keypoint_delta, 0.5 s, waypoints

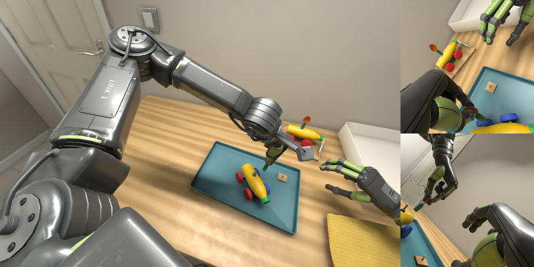R 378 437 267, -50 57 66, -35 -82 44, 56, tips 15 11 124, 24 82 125, 7 82 125, -10 40 66, -22 39 60. L 215 413 312, -3 100 -1, -85 -3 -53, 0, tips 15 -41 124, 17 -53 126, 6 -44 64, -10 -41 57, -21 -41 52. Base. Camera 1349, 0 69 72, 100 0 0

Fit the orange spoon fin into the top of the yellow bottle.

R500500500501504499498496503t500500500m500500500r500500500l500500500 L459492490503502508508501498t501490497i501510495m500499500r499499500l500499499 B500500500
